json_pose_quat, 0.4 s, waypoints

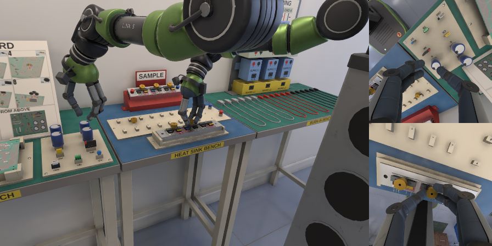R 392 53 57, 0 -2 -100, 39 -92 1, 12, tips 0 -15 146, 12 13 146, -12 16 146. L 432 365 112, 0 -1 -100, 70 71 0, 24, tips 0 21 146, 12 -20 147, -12 -20 146. Base. Camera -219 439 392, 77 -46 -43, -48 -87 7
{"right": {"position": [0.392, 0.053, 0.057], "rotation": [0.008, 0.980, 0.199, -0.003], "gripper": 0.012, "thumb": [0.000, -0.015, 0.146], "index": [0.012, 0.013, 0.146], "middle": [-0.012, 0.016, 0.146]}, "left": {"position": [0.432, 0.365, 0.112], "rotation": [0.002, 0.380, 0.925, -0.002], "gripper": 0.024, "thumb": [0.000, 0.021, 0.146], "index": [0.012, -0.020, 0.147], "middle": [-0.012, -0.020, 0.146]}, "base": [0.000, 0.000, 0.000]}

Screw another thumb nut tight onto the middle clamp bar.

{"right": {"position": [0.394, 0.052, 0.057], "rotation": [0.005, 0.966, -0.259, 0.002], "gripper": 0.000, "thumb": [0.000, -0.010, 0.144], "index": [0.012, 0.012, 0.146], "middle": [-0.012, 0.014, 0.146]}}
